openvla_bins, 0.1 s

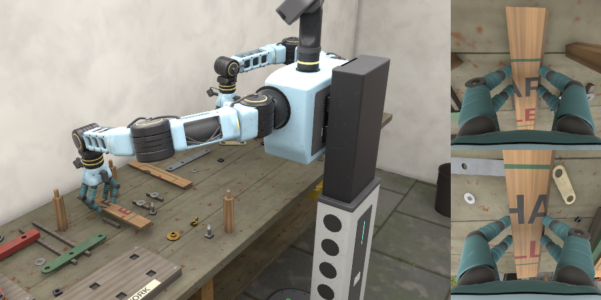R 10 -88 1703, 2 89 45, 61 -37 70, 44, tips 19 -28 130, 19 32 131, -19 32 131, -19 -28 131. L -371 158 1405, 5 88 47, 60 -41 69, 36, tips 19 26 130, 19 -27 131, -19 -27 131, -19 26 130. Base. Camera 1593, -1 -91 -42

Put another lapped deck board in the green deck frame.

120 129 125 129 128 128 66 128 128 128 128 128 128 128 128 128 128 128 128 128 114 121 126 128 129 49 128 128 128 128 128 128 128 128 128 128 128 128 128 128 128
